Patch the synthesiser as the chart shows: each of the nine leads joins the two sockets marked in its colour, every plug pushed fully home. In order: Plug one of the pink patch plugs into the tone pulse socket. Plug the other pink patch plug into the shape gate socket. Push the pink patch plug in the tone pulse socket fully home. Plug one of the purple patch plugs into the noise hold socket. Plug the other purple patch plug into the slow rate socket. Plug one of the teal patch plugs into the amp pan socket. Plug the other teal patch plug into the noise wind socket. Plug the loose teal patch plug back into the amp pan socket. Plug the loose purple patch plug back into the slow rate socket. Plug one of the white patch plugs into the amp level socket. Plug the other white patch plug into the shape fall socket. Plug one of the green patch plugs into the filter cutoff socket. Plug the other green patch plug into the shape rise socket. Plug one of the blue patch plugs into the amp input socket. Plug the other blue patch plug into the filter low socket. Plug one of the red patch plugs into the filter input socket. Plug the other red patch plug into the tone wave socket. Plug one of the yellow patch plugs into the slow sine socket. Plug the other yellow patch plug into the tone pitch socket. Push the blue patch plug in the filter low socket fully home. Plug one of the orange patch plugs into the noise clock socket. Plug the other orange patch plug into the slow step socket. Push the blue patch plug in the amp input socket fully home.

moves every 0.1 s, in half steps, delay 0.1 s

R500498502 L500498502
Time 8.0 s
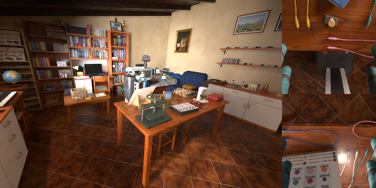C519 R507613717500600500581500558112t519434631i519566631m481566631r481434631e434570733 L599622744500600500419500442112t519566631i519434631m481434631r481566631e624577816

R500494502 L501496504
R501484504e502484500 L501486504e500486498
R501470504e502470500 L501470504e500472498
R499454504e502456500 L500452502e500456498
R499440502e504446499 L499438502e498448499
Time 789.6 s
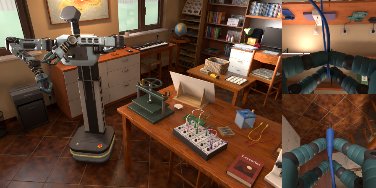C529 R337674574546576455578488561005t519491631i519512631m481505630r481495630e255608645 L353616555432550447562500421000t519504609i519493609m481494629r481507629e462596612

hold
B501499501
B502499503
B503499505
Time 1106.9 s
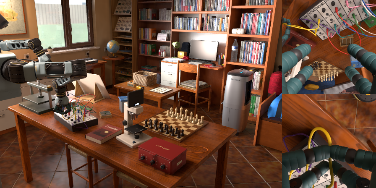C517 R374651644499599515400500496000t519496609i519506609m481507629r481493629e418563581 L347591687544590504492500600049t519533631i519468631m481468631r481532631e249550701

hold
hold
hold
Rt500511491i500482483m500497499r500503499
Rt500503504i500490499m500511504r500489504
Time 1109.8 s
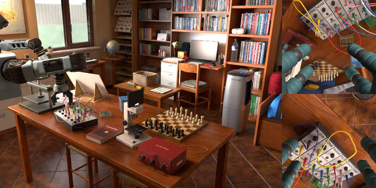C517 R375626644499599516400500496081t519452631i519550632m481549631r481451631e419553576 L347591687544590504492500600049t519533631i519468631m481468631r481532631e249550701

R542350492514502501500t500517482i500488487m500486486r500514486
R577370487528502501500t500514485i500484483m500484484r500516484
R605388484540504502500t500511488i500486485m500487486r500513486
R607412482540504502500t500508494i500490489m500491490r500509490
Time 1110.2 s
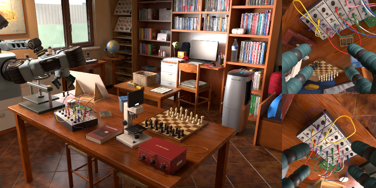C517 R383602643499597526400500497045t519471614i519533618m481532617r481468617e420544564 L347591687544590503492500600049t519533631i519468631m481468631r481532631e249550701

R591434486534504499500t500508497i500492494m500492494r500508494
R556460490522504499500i500492496m500492496r500508496 L498500498
Rt500503499i500495499m500495499r500505499
Rt500507497i500495496m500495496r500505496
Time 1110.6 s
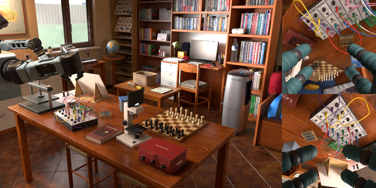C517 R397592641499590543400500499026t519480610i519522610m481522609r481478609e420548546 L348591687544590504492500600049t519533631i519468631m481468631r481532631e249550701

R500498500t500502500i500497500m500497500r500503500
Rt500504498i500492496m500492496r500508496
Rt500498501i500499501m500499501r500501501
Rt500497504i500502504m500502504r500498504
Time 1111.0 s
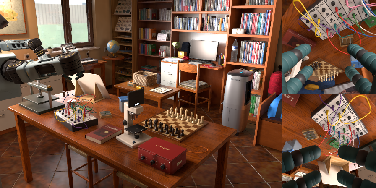C517 R397591641500590544400500499016t519484608i519516607m481516607r481484607e420548544 L347591687544590504492500600049t519533631i519468631m481468631r481532631e249550701

Rt500487514i500514515m500514515r500486515
Rt500472521i500530522m500531522r500470522
Rt500462518i500541519m500541519r500459519
Rt500465509i500535510m500536510r500464510
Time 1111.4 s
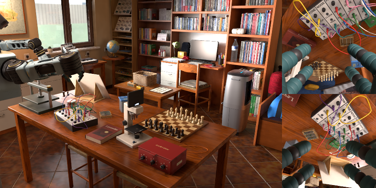C517 R397591641500590544400500499057t519463627i519536626m481536626r481465626e420548544 L347591687544590504492500600049t519533631i519468631m481468631r481532631e249550701

Ri500520503m500520503r500479503
Rt500491499i500511499m500511499r500489499
Ri500505499
hold
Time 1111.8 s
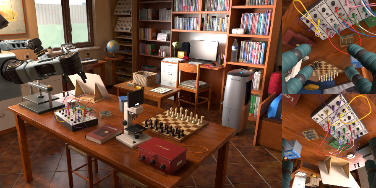C517 R397591641500590544400500499112t519435631i519564632m481564631r481436631e420548544 L347591687544590504492500600049t519533631i519468631m481468631r481532631e249550701

Lt500501500i500499500m500498500r500502500
Lt500509502i500490502m500490502r500510502
Lt500521502i500478502m500478502r500522502
Lt500529500i500471500m500471500r500529500
Lt500522498i500475498m500475498r500525498
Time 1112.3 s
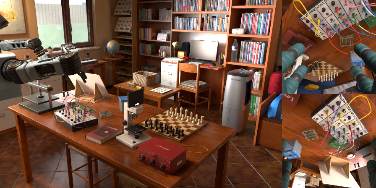C517 R397591641500590544400500499112t519434631i519566631m481566631r481434631e420548544 L347591687544590504492500600077t519547633i519454633m481454634r481546634e249550701

Lt500514498
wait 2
Li500499500
Rt500512500i500488500m500488500r500512500 Lt500488500i500512500m500511500r500489500
Lm500512500
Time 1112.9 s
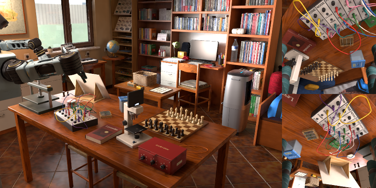C517 R397591641500590544400500499112t519434631i519566631m481566631r481434631e420548544 L347591687544590504492500600112t519567631i519434631m481434631r481566631e249550701

Rt500511500i500489500m500488500r500512500 Lt500490499i500511499m500511499r500490499
Rt500511500i500490500m500489500r500511500 Lt500490499i500510499m500510499r500491499
Rt500511500i500489500m500489500r500511500 Lt500489500i500512498m500511500r500490500
Rt500511500i500489500m500489500r500511500 Lt500488493i500513492m500512493r500489496
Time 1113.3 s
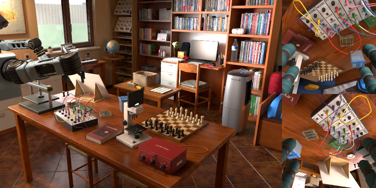C517 R397591641500590544400500499087t519449631i519552632m481552631r481448631e420548544 L347591687544590504492500600088t519552631i519448631m481448631r481553631e249550701

Rt500511500i500490500m500489500r500511500 Lt500488487i500515486m500512488r500489491
Rt500511500i500490500m500489500r500511500 Lt500484483i500516484m500517483r500485485
Rt500504500i500489500m500490500r500510500 Lt500487486i500513486m500514485r500485484
Rt500505500i500496500m500495500r500505500 Lt500490490i500509490m500511489r500488487
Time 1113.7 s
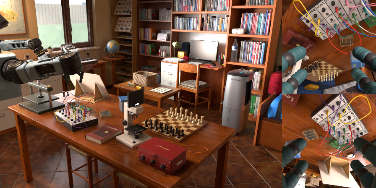C517 R397591641500590544400500499060t519463632i519540632m481539631r481461631e420548544 L347591687544590504492500600052t518535619i519466619m481464621r481539624e249550701

Ri500495500m500496500r500504500 Lt500492495i500508494m500508493r500491491
Rt500508498i500490498m500490498r500510498 Lt500491497i500509497m500508496r500492494
Rt500501500i500497500m500498500r500502500 Lt500497499i500503499m500508498r500491497
Rt500499500 Lt500496499i500505499m500505499r500498498
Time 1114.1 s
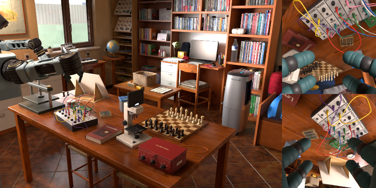C517 R397591641500590544400500499047t519469631i519532631m481532631r481469631e420548544 L347591687544590504492500600028t519522609i519477610m481476610r481525610e249550701

Ri500503500 Lt500499500i500501499m500501499r500499499
Rm500502500r500498500 Lt500496498i500506497m500504497r500496497
Lt500499500i500502500m500501500r500497500
Lt500497499i500505498m500505498r500495498
Lt500501501i500499501m500500501r500499501
Lm500499501
